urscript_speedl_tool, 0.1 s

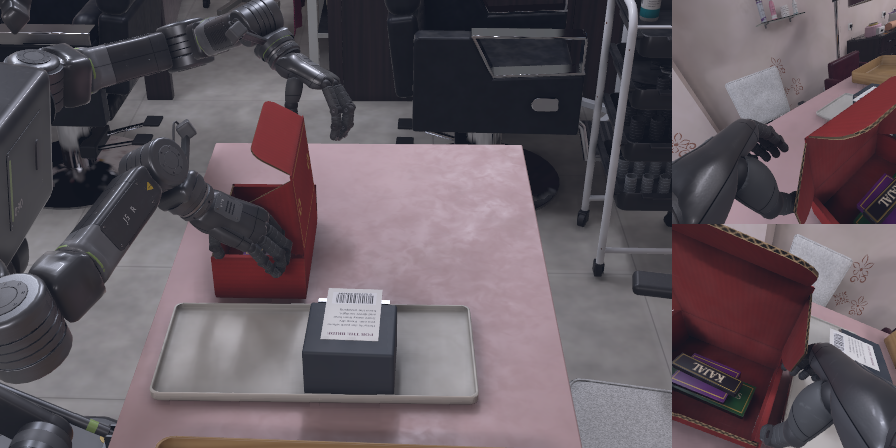R -150 821 1208, 2 95 31, 99 2 -12, 75, tips 15 2 124, 22 91 125, 4 92 125, -12 94 122, -27 94 107. L -52 746 1445, 5 89 -46, -90 24 36, 54, tips 13 -13 125, 21 -82 126, 4 -82 125, -12 -83 122, -27 -85 109. Base. Camera 908, -1 54 84, 100 3 0

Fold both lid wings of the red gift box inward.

speedl(in_tool([0.000, 0.000, 0.000, 0.00, 0.00, 0.00]), a=5) # right
rq_move(52) # right
set_thumb([0.000, 0.000, 0.000]) # right
set_index([0.000, 0.000, 0.000]) # right
set_middle([0.000, 0.000, 0.000]) # right
set_ring([0.000, 0.000, 0.000]) # right
set_little([0.000, 0.000, 0.000]) # right
speedl(in_tool([0.072, 0.014, -0.007, 0.46, -0.30, 0.39]), a=5) # left
rq_move(103) # left
set_thumb([0.000, 0.000, 0.000]) # left
set_index([0.000, 0.000, 0.000]) # left
set_middle([0.000, 0.000, 0.000]) # left
set_ring([0.000, 0.000, 0.000]) # left
set_little([0.000, 0.000, 0.000]) # left
set_base([0.000, 0.000, 0.00])
